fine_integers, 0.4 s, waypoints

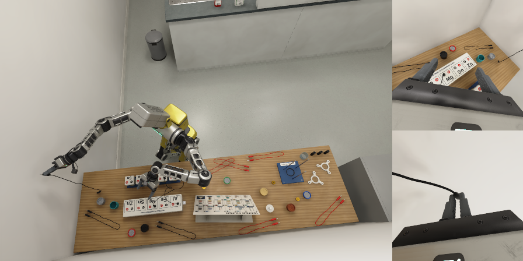R 735 -235 1323, 96 -27 -3, 12 35 93, 11. L 472 220 1120, 77 0 -64, -1 -100 0, 90. Base. Camera 372 653 2467, -29 -30 -91, -63 78 -5
73499,-23454,132273,10957,12276,7106,1075,47232,21970,112042,28476,-156,13269,9035,0,0,0

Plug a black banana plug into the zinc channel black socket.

68917,-20905,143934,10686,10266,9606,25,47253,21972,112055,28475,-105,13245,9035,-67,-2,2
